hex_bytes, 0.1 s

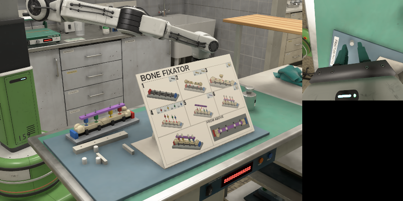R 207 535 1405, 0 100 0, 91 0 -41, 32. Base. Camera 599, 0 38 93, 100 0 0

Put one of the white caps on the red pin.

7FE7F687A800800800A95800800800
